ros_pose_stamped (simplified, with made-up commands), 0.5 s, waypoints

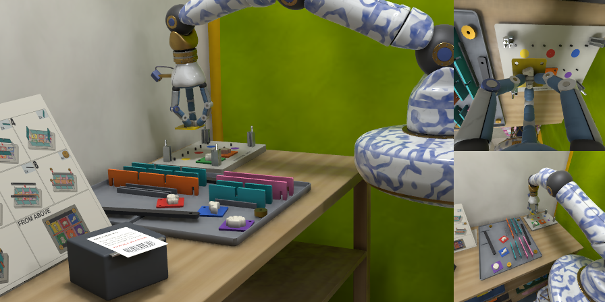R 664 -12 919, -4 -8 -100, -47 -88 9, 18, tips 0 -16 146, 16 9 146, -15 8 147. Base. Camera -255 1605 1286, 44 -87 -24, -89 -45 -4
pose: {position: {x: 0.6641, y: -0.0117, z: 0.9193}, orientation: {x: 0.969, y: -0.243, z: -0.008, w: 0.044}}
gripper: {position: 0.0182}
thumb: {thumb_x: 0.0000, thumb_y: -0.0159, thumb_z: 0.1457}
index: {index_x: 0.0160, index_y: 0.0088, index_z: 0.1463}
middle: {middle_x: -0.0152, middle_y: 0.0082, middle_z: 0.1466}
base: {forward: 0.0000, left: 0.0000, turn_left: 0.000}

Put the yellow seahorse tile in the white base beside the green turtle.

pose: {position: {x: 0.6672, y: -0.0152, z: 0.8950}, orientation: {x: 0.968, y: -0.248, z: -0.007, w: 0.044}}
gripper: {position: 0.0034}
thumb: {thumb_x: 0.0000, thumb_y: -0.0123, thumb_z: 0.1447}
index: {index_x: 0.0093, index_y: 0.0049, index_z: 0.1432}
middle: {middle_x: -0.0097, middle_y: 0.0055, middle_z: 0.1444}
base: {forward: 0.0000, left: -0.0001, turn_left: 0.000}
